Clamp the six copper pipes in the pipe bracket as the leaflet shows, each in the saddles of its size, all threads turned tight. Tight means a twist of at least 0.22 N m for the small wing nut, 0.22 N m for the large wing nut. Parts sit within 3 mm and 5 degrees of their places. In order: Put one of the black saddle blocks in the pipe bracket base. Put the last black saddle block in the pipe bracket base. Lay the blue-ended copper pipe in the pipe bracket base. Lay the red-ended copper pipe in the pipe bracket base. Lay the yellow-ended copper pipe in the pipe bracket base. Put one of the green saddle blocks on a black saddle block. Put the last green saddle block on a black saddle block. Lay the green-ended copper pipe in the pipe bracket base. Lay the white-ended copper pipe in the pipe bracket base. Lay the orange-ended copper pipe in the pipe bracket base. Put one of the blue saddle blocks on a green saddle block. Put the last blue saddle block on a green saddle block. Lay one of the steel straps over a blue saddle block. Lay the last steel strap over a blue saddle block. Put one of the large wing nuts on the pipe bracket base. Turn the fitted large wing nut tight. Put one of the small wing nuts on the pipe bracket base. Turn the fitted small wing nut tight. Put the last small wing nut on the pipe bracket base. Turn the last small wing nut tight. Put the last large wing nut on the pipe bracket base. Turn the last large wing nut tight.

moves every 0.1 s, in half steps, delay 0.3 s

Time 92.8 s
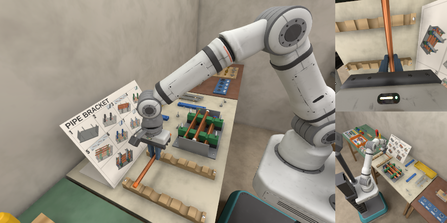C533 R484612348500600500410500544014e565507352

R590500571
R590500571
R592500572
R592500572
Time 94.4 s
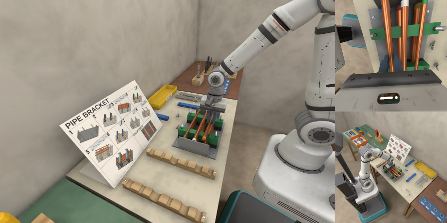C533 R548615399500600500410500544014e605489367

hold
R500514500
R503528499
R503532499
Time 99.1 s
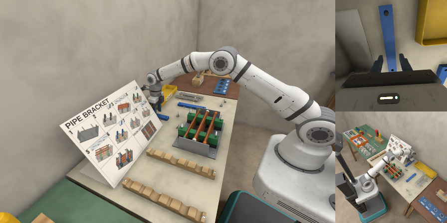C533 R478631448501600500544500590046e552539401

hold
R500510500
R500520500
R500528500
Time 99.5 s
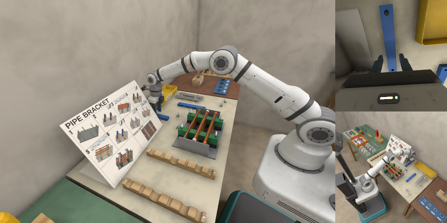C533 R478630447500600500544500590046e553538401

R500526500
R500522500
R500516500
hold
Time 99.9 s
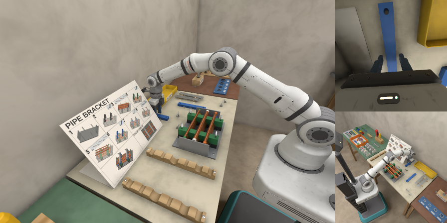C533 R478634447500600500544500590046e552540402

hold
hold
R500500500500498500460
R500500500500498500460
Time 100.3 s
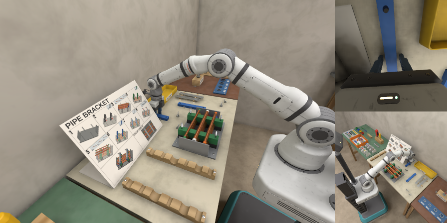C533 R478637447500600500544500590046e551541402

R500500500500500500460
R501498498500500500461
hold
hold
hold
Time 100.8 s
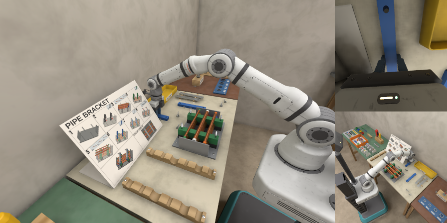C533 R478637447500600500543500590030e551542402

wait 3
R500478500
R500456500
R500422500
R502402501
R502386501
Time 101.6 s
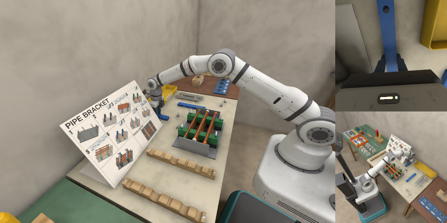C533 R478636447500600500543500590029e551541402

R508388497
R531408487
R563434474
R591464464
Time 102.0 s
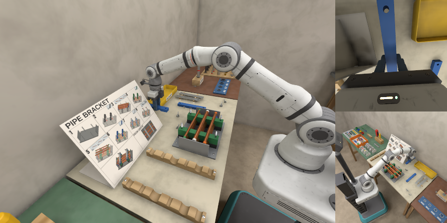C533 R478618447500600500543500590029e555534400

R604486458
R609500456498502499500
R610500454
R612498453
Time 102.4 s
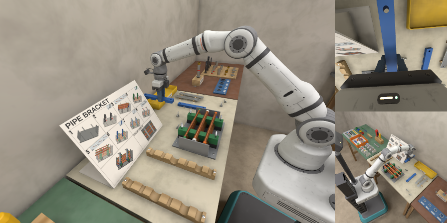C533 R489604443500600501543500590029e565519395

R611500455
R609500456
R609500456
R610498454
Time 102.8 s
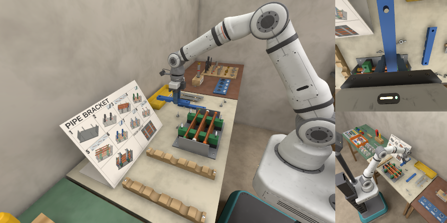C533 R511604434500600500544500590029e580504387

R609500456
R602504457
R589512463
R559524477
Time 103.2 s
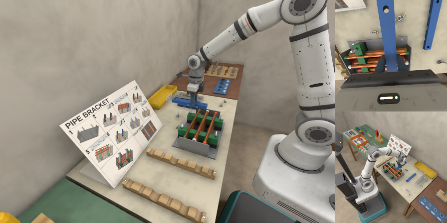C533 R533604425500600500544500590029e595494378

R528532490
R507526499
R501514498
R500504500
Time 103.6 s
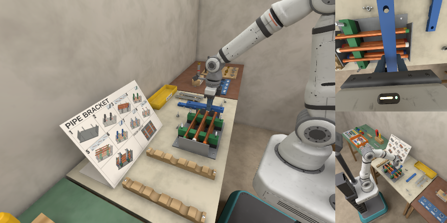C533 R550607418500600500544500590029e607490371

hold
hold
hold
hold
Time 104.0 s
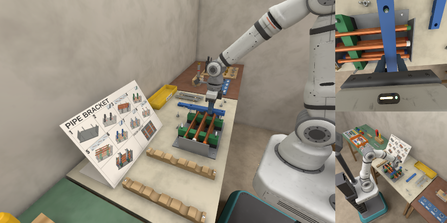C533 R551610417500600500544500590029e605490373

R501504498
R501510498
R501514498
R500518500
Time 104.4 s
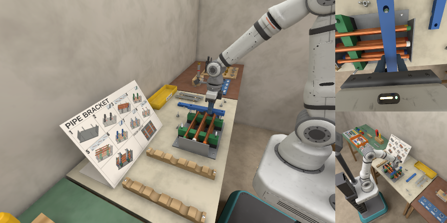C533 R551611418500600500544500590029e605490373

R500528500
R500538500
R500534500
R500522500
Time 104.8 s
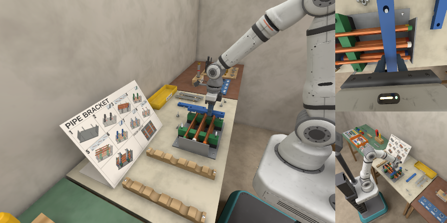C533 R551614417500600500544500590029e604491374

R500508500502500501500
hold
R500500500
hold
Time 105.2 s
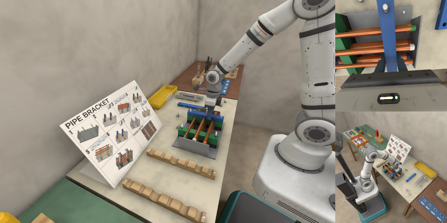C533 R551620417500600500544500590029e600492377

hold
R500500500500500500512
hold
hold
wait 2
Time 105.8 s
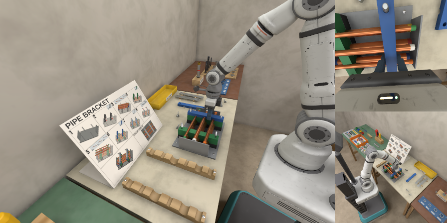C533 R551620417500600500544500590030e600493377

hold
R500480500
R500456500
R500424500
R501408503500506500500
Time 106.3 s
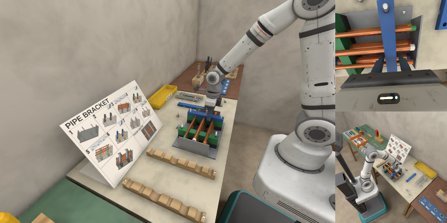C533 R551620417500600500544500590041e600493377

R495414517500528500500
R488436534500554500500
R481466546498570499500
R480488550498574499503
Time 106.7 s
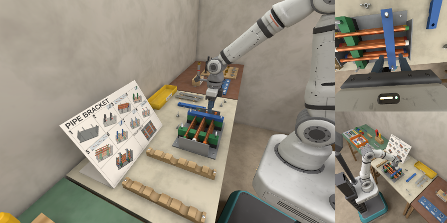C533 R551605418500600500546500589041e607490371

R481498551500574500500
R482500553502574501500
R481500553502574501500
R481500553499576502500
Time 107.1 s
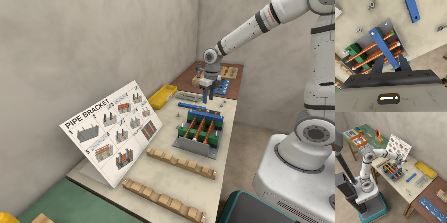C533 R548599427500600500582500558045e607490373

R481500553499576502500
R481500551500574500500
R481500551502574501500
R481504551502574501500
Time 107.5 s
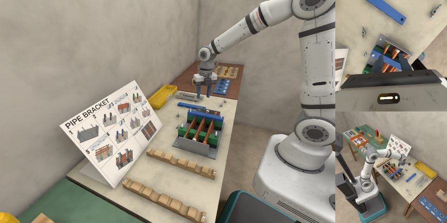C533 R544599437500600500600500510044e602493380

R481510551500576500500
R481518551500576500500
R482530549499574502500
R483540547501574503500
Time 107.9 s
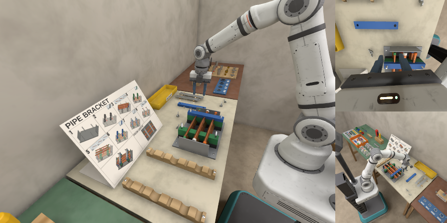C533 R540599448500600500591500459044e597496386

R484548545502574501500
R482554544500576500500
R484558543500576500500
R484560543500574500500
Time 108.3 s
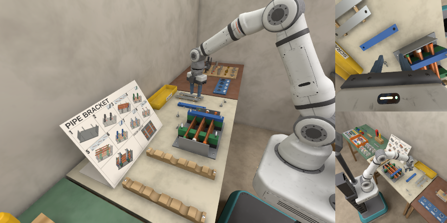C533 R536606457500600500559500419044e592502395

R484558543502574501500
R483558543502574501500
R485554541502570501500
R487548538499564502500
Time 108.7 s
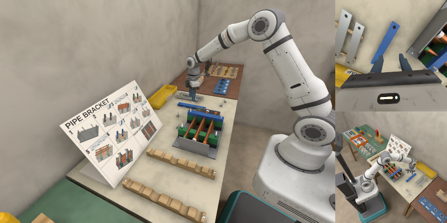C533 R533617466501600499512499401044e586510404

R490536529501548503500
R492524519502532501500
R496510509502516501500
R498504504500506500500
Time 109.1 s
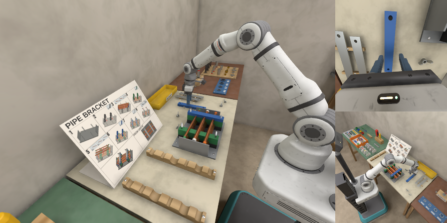C533 R530628474500600499465499406044e581519412

R500500500
hold
hold
hold
